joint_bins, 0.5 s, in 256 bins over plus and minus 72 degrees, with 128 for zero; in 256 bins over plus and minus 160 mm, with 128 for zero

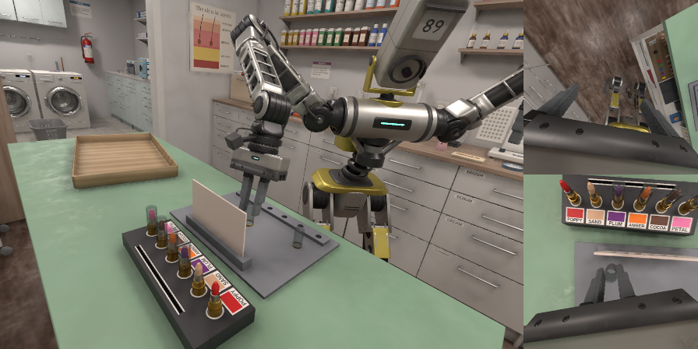R joints -10 132 -9 115 -71 49 58, 393 -426 125, 21 -14 -97, -56 -83 0, 21. L joints -17 136 46 110 138 -92 46, 337 222 305, 0 0 -100, 0 -100 0, 110. Torso joints 326. Base. Camera 884 -457 398, -92 9 -37, 6 99 9

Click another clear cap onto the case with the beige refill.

114 126 155 82 153 162 74 0 128 128 128 128 128 128 128 255 128 128 128 128
